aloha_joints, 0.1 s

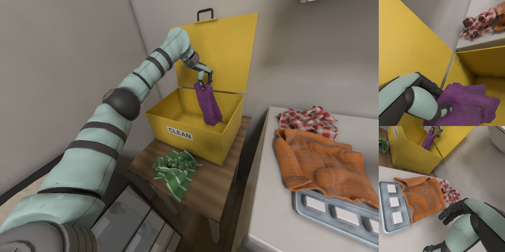R joints 40 89 15 126 130 -101 53, 445 -286 241, 0 0 -100, 87 50 0, 51, tips 12 8 104, 18 71 105, 3 71 105. L joints 105 56 -55 46 122 -95 8, 723 278 231, -7 5 -100, -82 57 9, 2, tips 14 -33 104, 17 -49 105, 4 -47 104. Torso joints 121. Base. Head 30 25. Camera 233 46 471, 62 45 -64, 48 -87 -15
[1.831, 0.969, -0.958, 0.804, 2.122, -1.665, 0.140, 0.02, 0.014, -0.033, 0.104, 0.017, -0.049, 0.105, 0.004, -0.047, 0.104, 0.706, 1.555, 0.255, 2.203, 2.271, -1.770, 0.918, 0.63, 0.012, 0.008, 0.104, 0.018, 0.071, 0.105, 0.003, 0.071, 0.105, 0.121, 0.000, 0.000, 0.000, 0.525, 0.436]

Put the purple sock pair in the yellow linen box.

[1.768, 0.992, -0.967, 0.874, 2.102, -1.593, 0.132, 0.00, 0.018, -0.064, 0.086, 0.017, -0.027, 0.094, 0.004, -0.037, 0.099, 0.706, 1.554, 0.253, 2.203, 2.269, -1.769, 0.917, 0.64, 0.012, 0.007, 0.104, 0.018, 0.072, 0.105, 0.003, 0.072, 0.105, 0.122, 0.000, 0.000, 0.000, 0.523, 0.436]
